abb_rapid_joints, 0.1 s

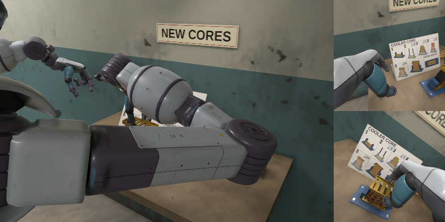R joints 102 34 -70 125 46 -100 79, 644 3 205, 0 3 -100, 100 1 0, 51, tips 22 21 153, 29 93 155, 6 93 154. L joints 95 83 -58 120 85 -54 46, 658 339 264, 0 -42 -91, -100 0 -1, 37, tips 21 -18 153, 22 -98 155, 9 -54 92. Torso joints 415. Base. Camera -34 -603 612, 76 53 -38, 57 -82 -1
T_ROB_R: MoveAbsJ [102.1,33.9,-70.2,125.4,46.3,-100.0,79.5], vmax, fine, tool0;
T_ROB_R: g_MoveTo 51.1;
T_ROB_R: Set_thumb [21.7,21.4,153.2];
T_ROB_R: Set_index [29.5,92.7,154.7];
T_ROB_R: Set_middle [5.5,93.2,154.2];
T_ROB_L: MoveAbsJ [94.6,82.6,-58.4,119.8,84.9,-54.4,46.1], vmax, fine, tool0;
T_ROB_L: g_MoveTo 37.4;
T_ROB_L: Set_thumb [21.4,-18.3,153.4];
T_ROB_L: Set_index [21.7,-98.0,154.7];
T_ROB_L: Set_middle [8.7,-54.2,92.4];
Set_torso [414.8];
Set_base [0.0,0.0,0.0];

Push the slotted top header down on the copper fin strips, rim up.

T_ROB_R: MoveAbsJ [101.1,34.4,-69.9,125.8,45.7,-99.0,80.1], vmax, fine, tool0;
T_ROB_R: g_MoveTo 36.3;
T_ROB_R: Set_thumb [22.3,35.0,151.4];
T_ROB_R: Set_index [29.4,83.5,153.4];
T_ROB_R: Set_middle [5.6,88.6,153.1];
T_ROB_L: MoveAbsJ [94.6,82.7,-58.4,119.7,85.0,-54.3,46.0], vmax, fine, tool0;
T_ROB_L: g_MoveTo 37.7;
T_ROB_L: Set_thumb [21.4,-18.0,153.5];
T_ROB_L: Set_index [21.7,-98.2,154.8];
T_ROB_L: Set_middle [8.7,-54.2,92.5];
Set_base [0.1,-0.1,0.0];
